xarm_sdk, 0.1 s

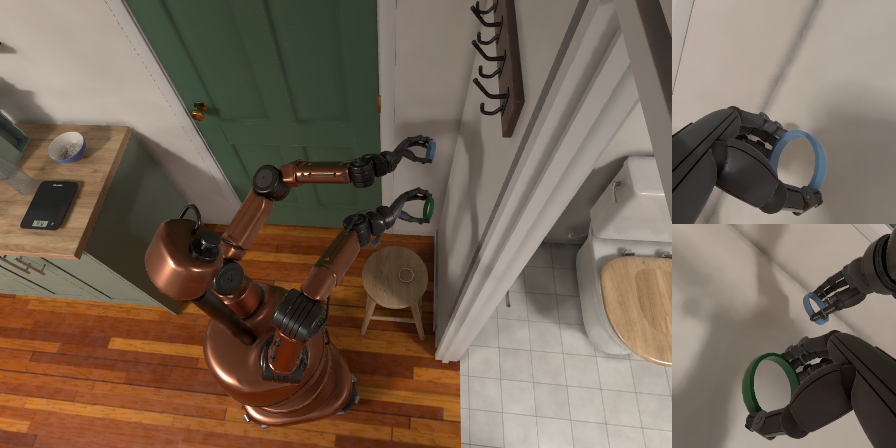R 589 -137 1222, 69 -69 -24, 71 71 0, 59, tips 13 5 104, 18 77 105, 3 77 105, -10 72 102. L 729 -1 1229, 68 -70 -22, -71 -70 0, 59, tips 13 -5 104, 18 -76 105, 3 -77 105, -11 -71 102. Camera 96 -536 2317, 22 43 -88, 78 -62 -10
right.set_servo_cartesian([588.6, -137.5, 1221.8, 179.1, 76.1, 134.1])
right.set_gripper_position(625)
right.move_thumb(12.9, 5.1, 104.2)
right.move_index(17.6, 76.7, 105.5)
right.move_middle(3.5, 77.3, 105.0)
right.move_ring(-10.4, 72.3, 102.3)
left.set_servo_cartesian([728.7, -0.9, 1229.2, 179.8, -77.5, -45.2])
left.set_gripper_position(618)
left.move_thumb(12.9, -5.2, 104.4)
left.move_index(17.5, -76.2, 105.2)
left.move_middle(3.0, -76.6, 104.9)
left.move_ring(-10.9, -71.2, 102.2)

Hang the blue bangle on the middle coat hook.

right.set_servo_cartesian([589.2, -137.6, 1242.0, 179.2, 76.1, 134.1])
right.set_gripper_position(468)
right.move_thumb(13.2, 24.1, 102.3)
right.move_index(17.7, 66.8, 106.3)
right.move_middle(3.3, 70.2, 105.1)
right.move_ring(-10.5, 70.2, 102.2)
left.set_servo_cartesian([729.3, -0.7, 1248.6, 179.6, -77.5, -45.1])
left.set_gripper_position(463)
left.move_thumb(13.2, -23.8, 102.9)
left.move_index(17.7, -67.7, 105.5)
left.move_middle(3.3, -69.2, 104.3)
left.move_ring(-10.4, -69.4, 102.1)
